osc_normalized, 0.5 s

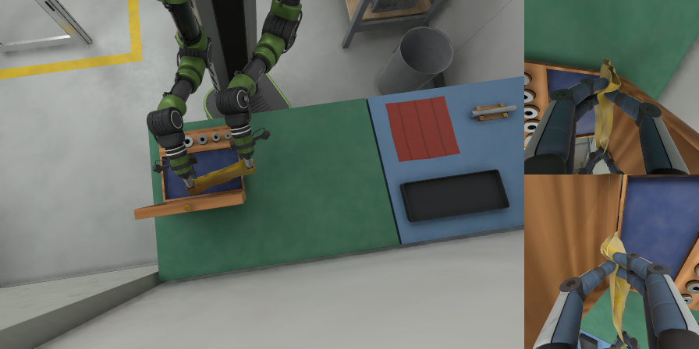R 429 -457 162, 30 -13 -95, -92 24 -32, 0, tips 0 -3 144, 12 10 145, -12 10 146. L 479 -268 163, 29 -13 -95, 92 -24 32, 0, tips 0 -2 142, 12 -13 145, -12 -14 145. Base. Camera 698 -356 1111, -16 11 -98, 55 83 0

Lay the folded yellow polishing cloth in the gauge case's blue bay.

[-0.148, -0.340, -0.049, 0.020, -0.108, -0.176, 1.00, 0.000, 0.000, 0.000, 0.000, 0.000, 0.000, 0.000, 0.000, 0.000, -0.015, -0.385, -0.050, 0.022, -0.109, -0.168, 1.00, 0.000, 0.000, 0.000, 0.000, 0.000, 0.000, 0.000, 0.000, 0.000, 0.000, 0.000, 0.000]
